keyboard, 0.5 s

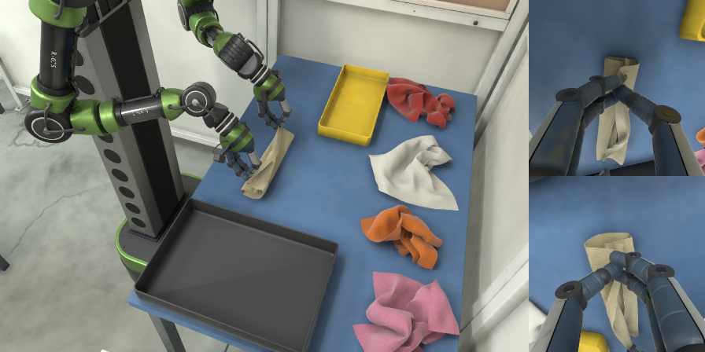R -44 826 728, 21 97 -10, -87 23 43, 0, tips 0 -2 144, 12 0 146, -12 1 146. L 37 825 924, 22 97 -8, 91 -23 -35, 0, tips 0 5 145, 12 -4 147, -12 -4 147. Base. Camera 892, 0 75 66, 100 0 0

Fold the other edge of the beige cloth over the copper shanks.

R> a22 f23 w9 k2 l4 thumb 0 -18 11 index 0 17 8 middle 0 17 8 L> a23 f24 w10 k2 l4
